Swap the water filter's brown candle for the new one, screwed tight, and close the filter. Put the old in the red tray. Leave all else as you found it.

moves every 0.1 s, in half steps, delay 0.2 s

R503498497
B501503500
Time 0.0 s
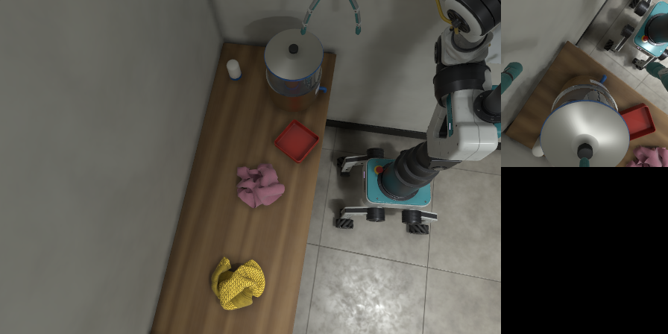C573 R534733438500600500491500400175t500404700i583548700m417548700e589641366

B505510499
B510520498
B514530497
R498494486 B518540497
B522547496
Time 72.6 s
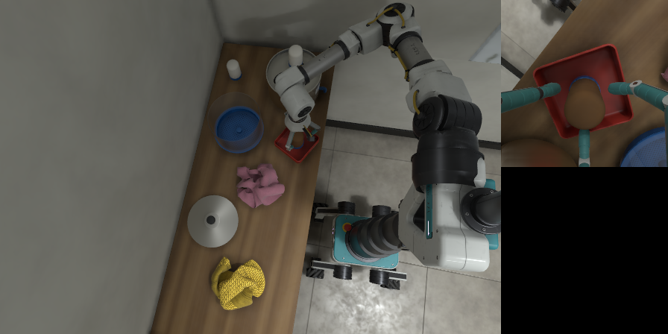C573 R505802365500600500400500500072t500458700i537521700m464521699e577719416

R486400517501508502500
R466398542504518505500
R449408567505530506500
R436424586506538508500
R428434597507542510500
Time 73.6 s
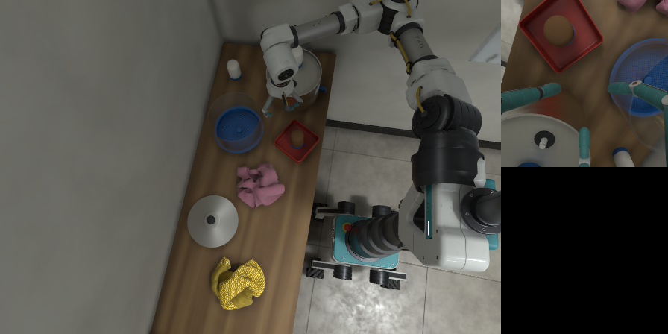C573 R486775390492600506406491534072t500458700i537521700m464521699e574710418

R417496611505542515500
R418506610505542515500
R418516610503542516500
R420526609503544516500
R419532607503542516500
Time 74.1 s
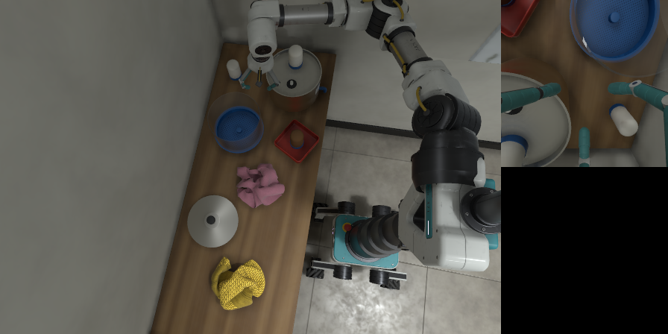C573 R469774414486598511422482560072t500458700i537521700m464521699e566714416

R424538603503542516500
R428538597503538516500
R442532579502532514500
R457524559501524513500
R474512534
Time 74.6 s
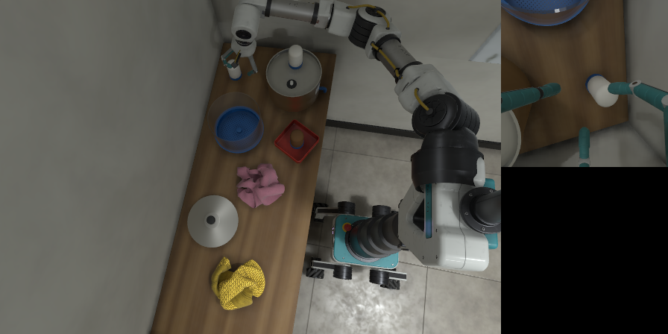C573 R453782436481597517445475579072t500458700i537521700m464521699e555718412

R487504515503508505500
hold
R502498499
hold
hold
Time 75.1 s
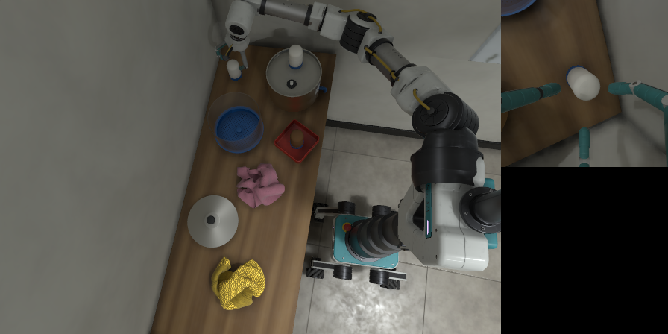C573 R448784442478596519453473584072t500458700i537521700m464521699e552719410

R489506505
R478520510
R471544513
R476564509
R485576507e472532473
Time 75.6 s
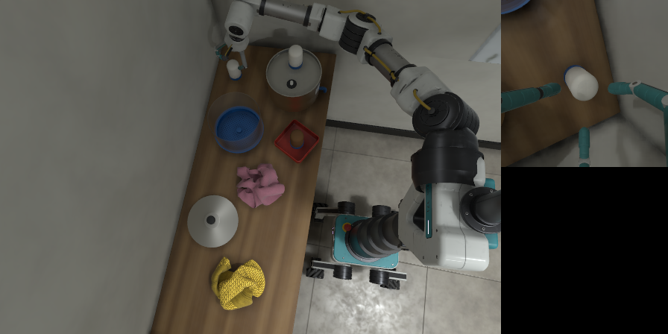C573 R446786444478596519453472584072t500458700i537521700m464521699e549720409

R495576503e479534474
R500566500
R502550499
R503530497
hold
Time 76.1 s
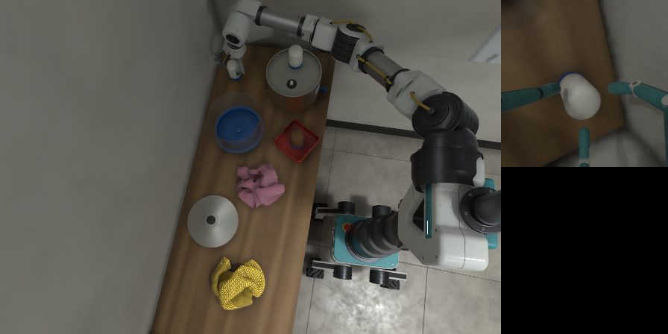C573 R443801445478596519453473584072t500458700i537521700m464521699e545725405

hold
hold
hold
Rt500503500i497499500m502499501
Rt500505500i495498500m504498501
Rt500505500i495497500
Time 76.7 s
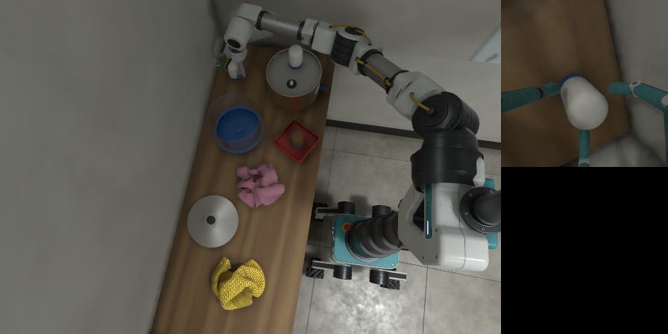C573 R443804445478596519453472584072t500458700i537521700m464521699e545726404

Rt500505500i495497500m505498500
Rt500505500i495497500m505497500
Rt500506500i495497500m505497500
Rt500506500i495497500m505497500
Rt500501500i495497500m505497500
